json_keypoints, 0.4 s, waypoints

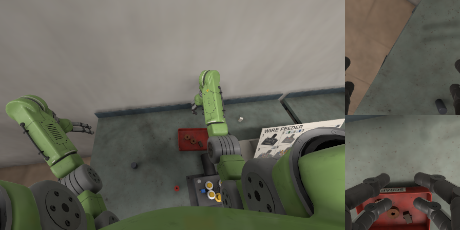R 531 -236 140, 0 0 -100, -15 -99 0, 30, tips 18 -23 147, 18 23 146, -18 22 146, -18 -22 146. L 419 423 205, 0 0 -100, 49 -87 0, 126, tips 18 74 147, 18 -74 147, -18 -74 147, -18 74 147. Base. Head -8 58. Camera 102 -9 825, 52 -7 -85, -14 -99 0
{"right": {"points": [531.5, -237.1, 260.2, 534.9, -212.0, 140.3, 527.5, -261.0, 140.1], "thumb": [18.3, -22.9, 146.5], "index": [18.4, 22.7, 146.2], "middle": [-18.4, 22.1, 146.1], "ring": [-18.4, -22.5, 146.1]}, "left": {"points": [418.6, 423.2, 325.4, 454.2, 359.4, 205.4, 383.0, 487.0, 205.3], "thumb": [18.4, 74.0, 146.6], "index": [18.4, -74.1, 146.5], "middle": [-18.4, -74.1, 146.5], "ring": [-18.4, 74.1, 146.5]}, "base": [0.0, 0.0, 0.000], "head": [-0.141, 1.012]}

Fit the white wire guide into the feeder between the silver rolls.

{"right": {"points": [536.3, -304.9, 253.3, 543.2, -280.6, 133.3, 529.3, -329.0, 133.2], "thumb": [18.3, -23.0, 146.5], "index": [18.4, 23.1, 146.2], "middle": [-18.4, 22.8, 146.2], "ring": [-18.4, -23.2, 146.2]}, "left": {"points": [418.3, 423.1, 325.4, 453.8, 359.4, 205.3, 382.9, 487.1, 205.5]}, "base": [0.6, 0.3, 0.000], "head": [-0.143, 1.009]}
